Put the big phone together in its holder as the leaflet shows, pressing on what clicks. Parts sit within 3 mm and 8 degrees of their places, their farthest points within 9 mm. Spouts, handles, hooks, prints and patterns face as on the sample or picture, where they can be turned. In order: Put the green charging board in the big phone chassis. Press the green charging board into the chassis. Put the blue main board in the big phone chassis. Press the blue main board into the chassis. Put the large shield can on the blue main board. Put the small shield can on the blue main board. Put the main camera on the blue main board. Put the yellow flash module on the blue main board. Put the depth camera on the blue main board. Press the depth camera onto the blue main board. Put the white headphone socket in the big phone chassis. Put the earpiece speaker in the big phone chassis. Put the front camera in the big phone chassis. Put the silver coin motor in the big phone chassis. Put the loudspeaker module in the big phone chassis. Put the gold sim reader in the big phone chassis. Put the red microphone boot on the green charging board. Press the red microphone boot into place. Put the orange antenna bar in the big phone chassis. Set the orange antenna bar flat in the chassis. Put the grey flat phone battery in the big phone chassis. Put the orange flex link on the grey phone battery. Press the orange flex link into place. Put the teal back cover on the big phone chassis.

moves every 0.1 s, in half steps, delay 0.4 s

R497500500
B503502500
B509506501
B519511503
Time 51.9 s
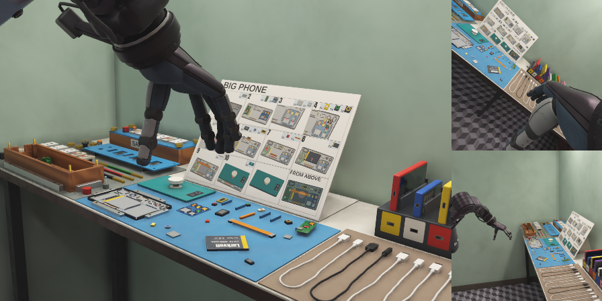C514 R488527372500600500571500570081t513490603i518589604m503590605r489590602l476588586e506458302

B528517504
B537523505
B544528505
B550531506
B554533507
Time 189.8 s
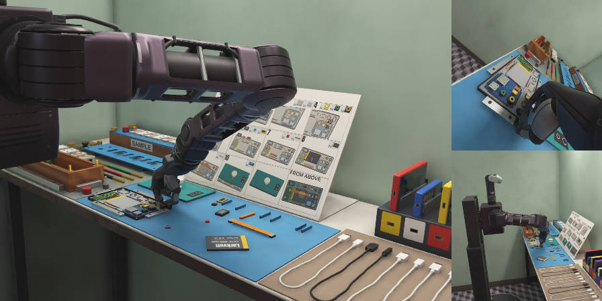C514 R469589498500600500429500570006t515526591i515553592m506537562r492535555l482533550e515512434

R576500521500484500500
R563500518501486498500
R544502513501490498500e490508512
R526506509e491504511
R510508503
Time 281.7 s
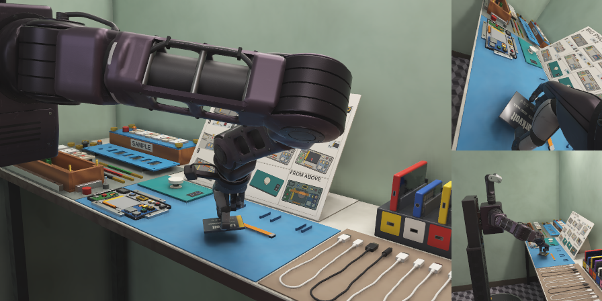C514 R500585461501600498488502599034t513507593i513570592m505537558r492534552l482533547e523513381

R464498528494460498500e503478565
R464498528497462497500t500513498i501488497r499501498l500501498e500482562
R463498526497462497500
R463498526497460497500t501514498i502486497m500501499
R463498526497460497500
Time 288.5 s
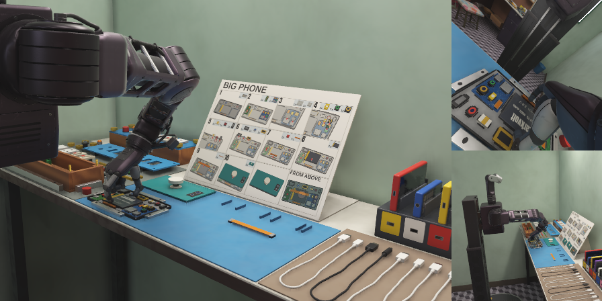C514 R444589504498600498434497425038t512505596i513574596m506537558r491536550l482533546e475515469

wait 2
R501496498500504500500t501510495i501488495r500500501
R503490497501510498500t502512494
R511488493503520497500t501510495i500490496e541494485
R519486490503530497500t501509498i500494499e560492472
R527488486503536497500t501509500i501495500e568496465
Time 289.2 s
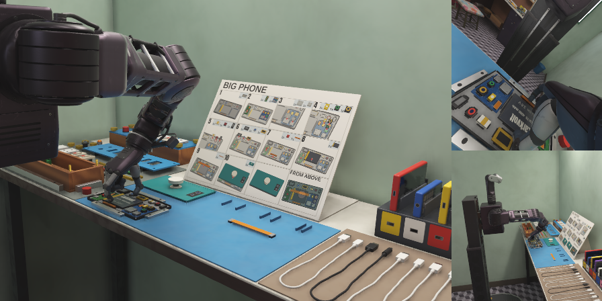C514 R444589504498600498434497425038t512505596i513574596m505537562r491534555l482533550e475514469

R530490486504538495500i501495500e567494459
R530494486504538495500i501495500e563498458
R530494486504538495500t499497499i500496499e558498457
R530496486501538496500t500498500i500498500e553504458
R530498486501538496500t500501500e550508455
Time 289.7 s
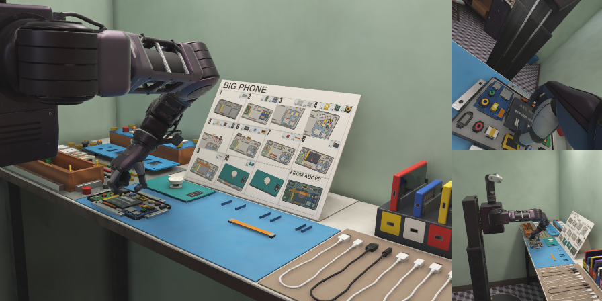C514 R448586502500600500420499440015t514520591i514559592m505537562r491534555l482533550e486512464

R530498486501538496500t500501500e542496462
R530498486501538496500t500504498i501495498m500500499r500500499e536488465
R530498486501538496500t500501500i500499500m500500501r500499500
R528498484501538496500i500501500m500500501
R530498486501538496500r500500501
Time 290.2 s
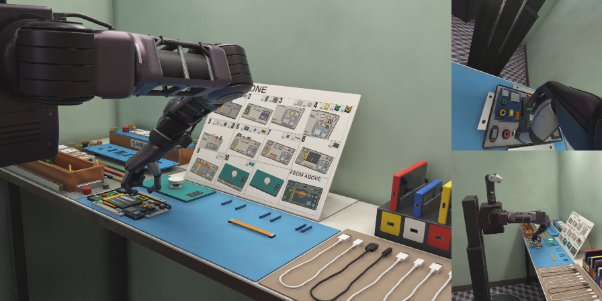C514 R457585498504600501404504471011t514522591i515555591m506537562r491534555l482533550e501513453

R530498486498538496500
R530500486498538496500e521476471
R529498487500538497500
R529498487500538497500
R530500486500538497500
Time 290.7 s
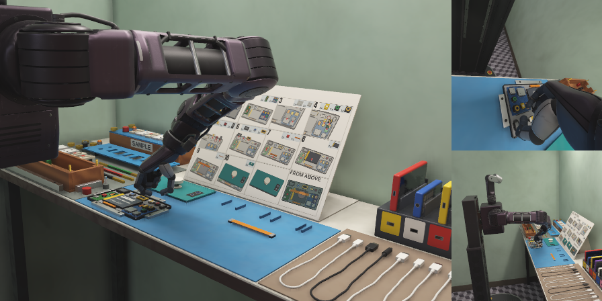C514 R465584495508600500401508506008t514524591i515554591m506536563r492533555l482533550e510509443

R530500486500538497500
R530498486498538499500
R530498486498538499500e515492469
R528500484498538499500e518502463
R530500486500538500500e519504458
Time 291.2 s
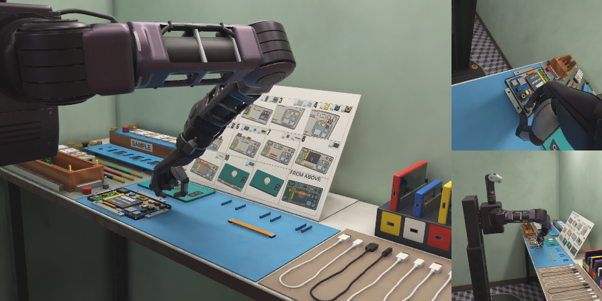C514 R474584491510599496409511540009t514524591i515554591m506536563r492534556l482533550e515503435

R530500486500538500500e516506462
R529498487500538500500e516506459
R530500486500540500500e516516456
R530500486500540500500e517518452
R530500486500538500500e512516461
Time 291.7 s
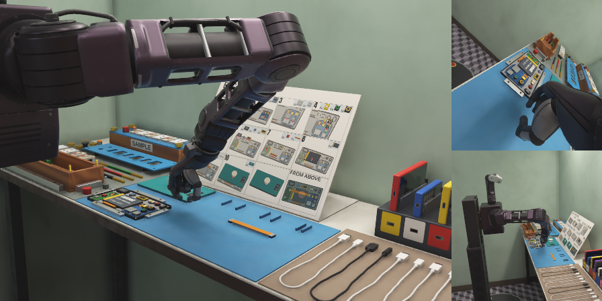C514 R482584487508599492428512568009t514524591i515554591m506536563r492534556l482533550e519500427

R530500486501538498500
R530502486503540500500
R530500486503540500500
R531500484503538500500
R530500486503538500500
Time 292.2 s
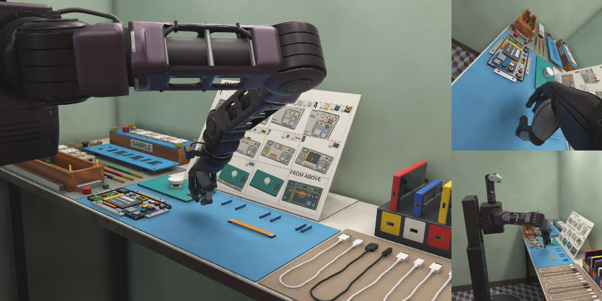C514 R490584483505599490456511589009t514524591i515554591m506536563r492534556l482533550e523504416

R528500484503538500500
R528500484503538500500
R530500486503538500500
R528502484506538499500
R528502484506540499500
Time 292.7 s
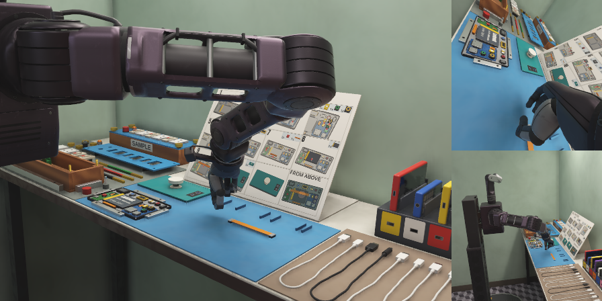C514 R499585479501600491489509599009t514524591i515554591m506536563r492534556l482533550e524508405

R528500484504538498500
R529500487504538498500
R527502486504538498500e499510486
R527504486503536497500e499506492
R523506488503532497500
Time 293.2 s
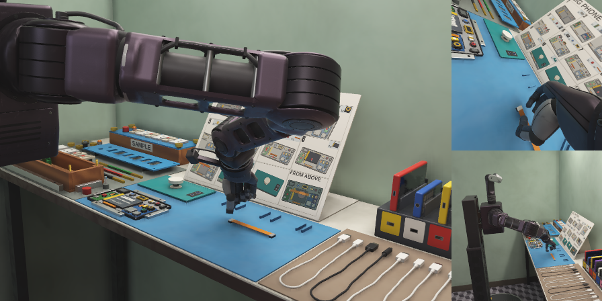C514 R507585475498600495524505597009t514524591i515554591m506536563r492534556l482533550e525514397

R518508491503526497500
R511510493503520497500
R505510497501512498500
R500508500
R500504500500502500500
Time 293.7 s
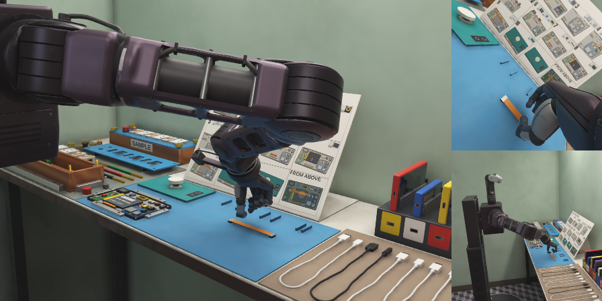C514 R514586472499600499554502584009t514524591i515554591m506536563r492534556l482533550e524516393

R498502499
R498502499
hold
hold
hold
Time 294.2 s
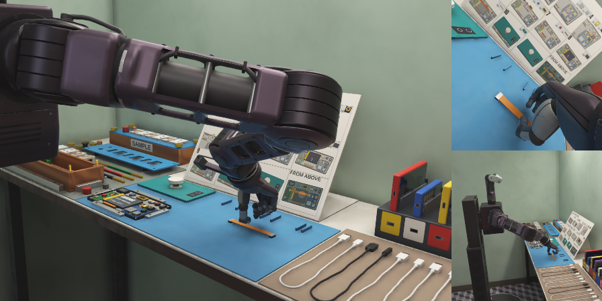C514 R516588471500600500563500578009t514524591i515554591m506536563r492534556l482533550e524519393

hold
hold
R497498503
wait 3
R497504500
R497510503
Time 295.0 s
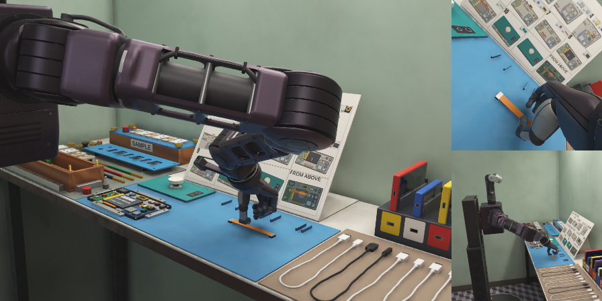C514 R516589471500600500563500578009t514524591i515554591m506536563r492534556l482533550e524519393

R497512503
R499512502
R497510500
R497508500
R497506500
hold
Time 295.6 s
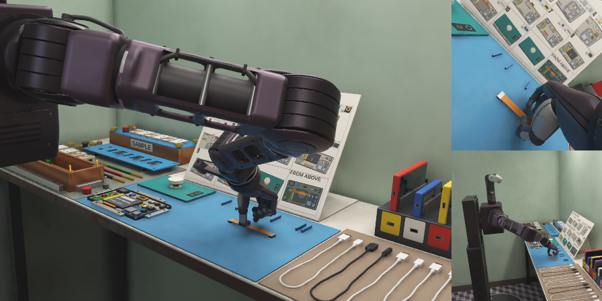C514 R516591471500600500563500578009t514524591i515554591m506536563r492534556l482533550e524520394

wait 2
Rt500505500i500496501
hold
Ri500495500
Ri501494500
Ri501494500
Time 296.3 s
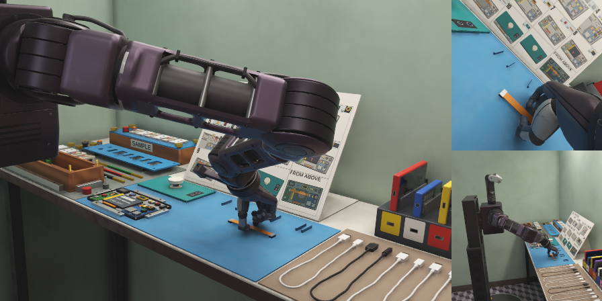C514 R516592471500600500563500578009t514524591i515554591m506536563r492534556l482533550e523521394

Rt500498499i500499499
Rt501501498i501498497m500500498r500500498l500500499
Rt501502497m500500497l500500498
Rt501504498i501495498r500500497
Rt500504499m500500497l500500498
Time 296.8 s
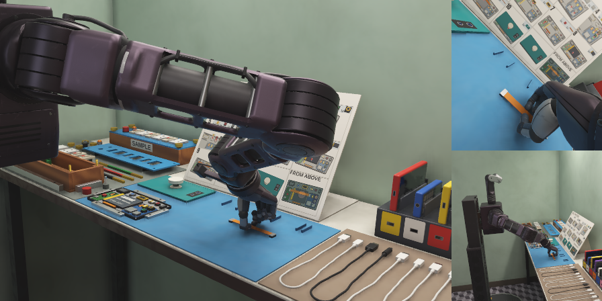C514 R516592471500600500563500578002t514528591i515548593m506536563r492534556l482533550e523521394

Rm500500497r500500498l500500498
Rr500500498
Rm500500497r500500498l501501498
R500492500r500500498
R500478500
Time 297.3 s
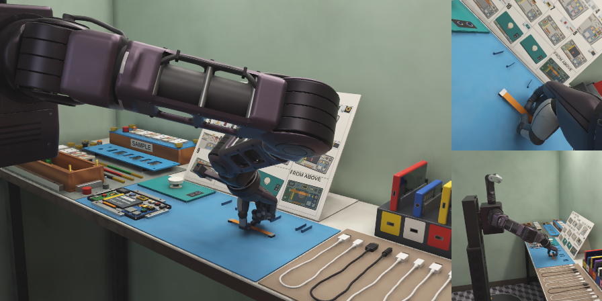C514 R516592471500600500563500578002t515527590i516547591m506537559r492534553l482533548e523521394

R485466509m500501498r500501498l500501499
R461460519e502486525
R436466533e500492550
R417482541e495508569
R408494546e488518584
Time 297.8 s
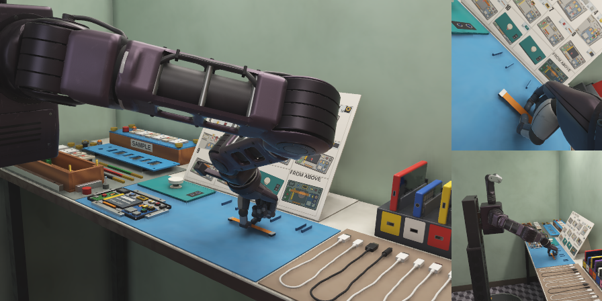C514 R516590471500600500563500578002t515527590i516547591m506537556r492534550l482534545e524520394

R405500549e482512597
R407500547e475490609
R407500547e466474617
R407498547e456460619
R407498547e440460619
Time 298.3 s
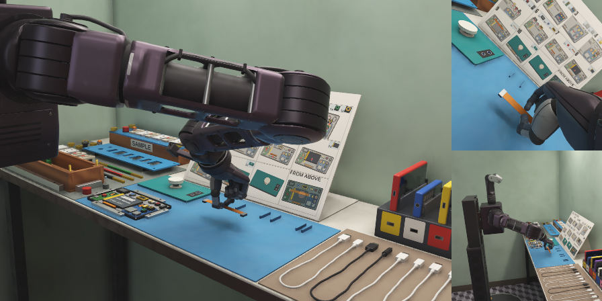C514 R500584480500600500563500578002t515527590i516547591m506538554r492535549l482535544e523520408

R408498546e430454613
R405498546500498500500e415454609
R407500547e410460597
R408500546e412486578
R417504541e435520550
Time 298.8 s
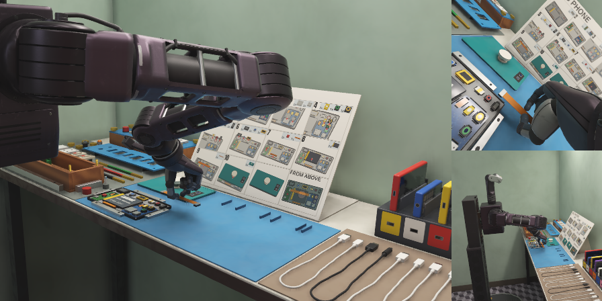C514 R476584492500600500563500578002t515527590i516547591m506538554r492535549l482535544e513514438

R429508535e448534535
R452518523e460530524
R475524511
R490522502
R498512499
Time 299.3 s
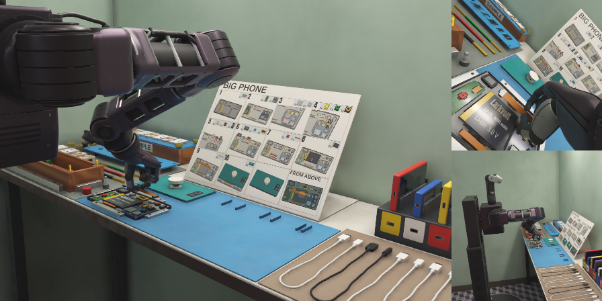C514 R452585504500600500563500578002t515527590i516547591m506538554r492535549l482535544e492508461

R498506499
hold
hold
hold
hold
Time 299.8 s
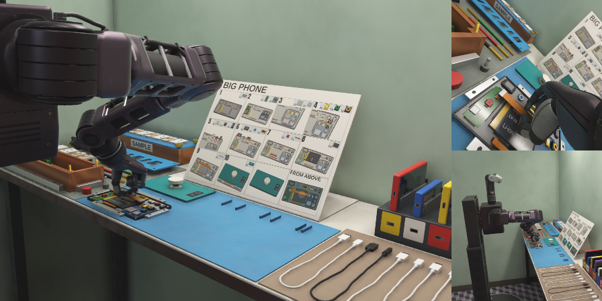C514 R446589508500600500562500578002t515527590i516547591m506538554r492535549l482535544e486514464

hold
R498502499
hold
R498504499
R500504500
R500504500
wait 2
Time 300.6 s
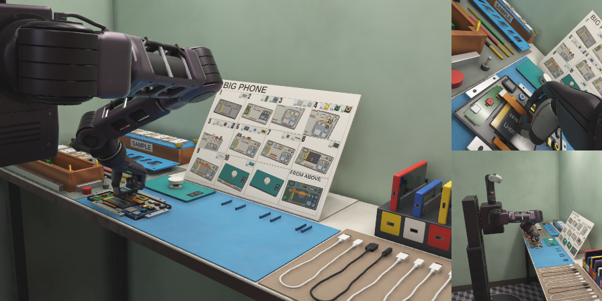C514 R446590508500600500562500578002t515527590i516547591m506538554r492535549l482535544e486514464

hold
hold
R498502499
hold
hold
Rt500503499i500497499r500501499
